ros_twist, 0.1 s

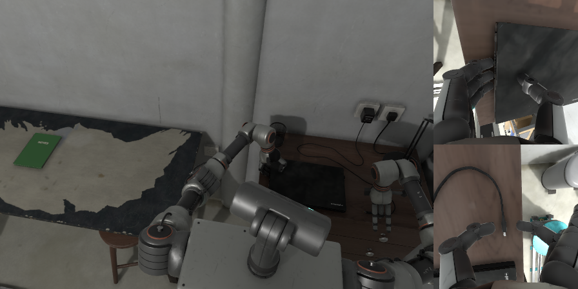R 528 -475 41, -10 -24 -97, -99 0 10, 31, tips 0 -25 129, 23 102 129, 0 24 130, -23 99 132. L 662 -43 29, 0 -29 -96, -1 -96 29, 39, tips 0 29 145, 23 -28 146, 0 -28 146, -23 -28 146. Base. Camera -229 52 1225, 63 12 -76, 19 -98 0

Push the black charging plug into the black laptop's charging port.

right_twist: {linear: {x: 0.000, y: 0.000, z: 0.000}, angular: {x: 0.00, y: 0.00, z: 0.00}}
right_gripper: {position: 0.031}
right_thumb: {thumb_x: 0.000, thumb_y: 0.000, thumb_z: 0.000}
right_index: {index_x: 0.000, index_y: 0.000, index_z: 0.000}
right_middle: {middle_x: 0.000, middle_y: 0.000, middle_z: 0.000}
right_ring: {ring_x: 0.000, ring_y: 0.000, ring_z: 0.000}
left_twist: {linear: {x: 0.000, y: 0.000, z: 0.000}, angular: {x: 0.00, y: 0.00, z: 0.00}}
left_gripper: {position: 0.044}
left_thumb: {thumb_x: 0.000, thumb_y: 0.000, thumb_z: 0.000}
left_index: {index_x: 0.000, index_y: 0.000, index_z: 0.000}
left_middle: {middle_x: 0.000, middle_y: 0.000, middle_z: 0.000}
left_ring: {ring_x: 0.000, ring_y: 0.000, ring_z: 0.000}
cmd_vel: {linear: {x: 0.000, y: 0.000}, angular: {z: 0.00}}
